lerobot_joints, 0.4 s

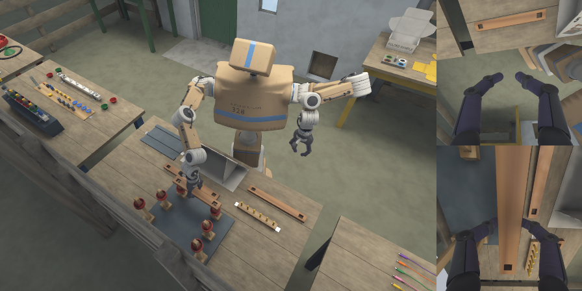R joints 103 8 -129 53 -66 32 -17, 510 -235 1028, -1 0 -100, -90 43 1, 33, tips 0 -24 145, 0 25 146. L joints 144 35 -117 126 -73 37 -127, 308 262 1203, 2 4 -100, -53 -85 -5, 20, tips 0 19 146, 0 -18 147. Torso joints 620. Base. Camera 1080 23 2200, -60 -13 -79, -16 99 -4
{"right_j1.pos": 102.7, "right_j2.pos": 8.0, "right_j3.pos": -129.1, "right_j4.pos": 53.3, "right_j5.pos": -66.3, "right_j6.pos": 31.8, "right_j7.pos": -16.8, "right_grip.pos": 26, "right_thumb_x.pos": 0.0, "right_thumb_y.pos": -24.3, "right_thumb_z.pos": 145.0, "right_index_x.pos": 0.0, "right_index_y.pos": 25.1, "right_index_z.pos": 145.9, "left_j1.pos": 144.4, "left_j2.pos": 35.4, "left_j3.pos": -117.3, "left_j4.pos": 126.1, "left_j5.pos": -72.7, "left_j6.pos": 36.8, "left_j7.pos": -126.5, "left_grip.pos": 16, "left_thumb_x.pos": 0.0, "left_thumb_y.pos": 18.7, "left_thumb_z.pos": 145.8, "left_index_x.pos": 0.0, "left_index_y.pos": -18.3, "left_index_z.pos": 146.8, "t1.pos": 620.5, "forward.pos": 0.0, "left.pos": 0.0, "turn_left.pos": 0.0}

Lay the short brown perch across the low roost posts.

{"right_j1.pos": 101.4, "right_j2.pos": 7.9, "right_j3.pos": -129.2, "right_j4.pos": 52.8, "right_j5.pos": -65.5, "right_j6.pos": 31.1, "right_j7.pos": -16.7, "right_grip.pos": 14, "right_thumb_x.pos": 0.0, "right_thumb_y.pos": 9.1, "right_thumb_z.pos": 128.3, "right_index_x.pos": 0.0, "right_index_y.pos": -22.0, "right_index_z.pos": 118.0, "left_j1.pos": 144.4, "left_j2.pos": 35.4, "left_j3.pos": -117.3, "left_j4.pos": 126.2, "left_j5.pos": -72.7, "left_j6.pos": 36.8, "left_j7.pos": -126.5, "left_grip.pos": 17, "left_thumb_x.pos": 0.0, "left_thumb_y.pos": 19.0, "left_thumb_z.pos": 145.8, "left_index_x.pos": 0.0, "left_index_y.pos": -18.6, "left_index_z.pos": 146.9, "t1.pos": 620.5, "forward.pos": 0.1, "left.pos": 0.0, "turn_left.pos": 0.0}
